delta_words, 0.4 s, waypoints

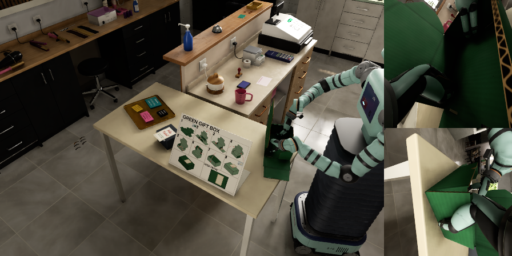R 509 1234 1371, -51 84 19, -24 7 -97, 11, tips 12 25 104, 17 48 104, 4 50 104. L 428 1236 1223, -25 96 11, 50 23 -84, 0, tips 10 -34 102, 18 -44 105, 4 -43 104. Base. Camera 2113, -1 65 76, 100 2 0

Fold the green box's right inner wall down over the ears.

R left 2 down 2 tipaway 0 close 11t501508498i500500500m500501500 L left 2 down 14 away 2 tipright 1t506481491i499517491m500506497 B500500500
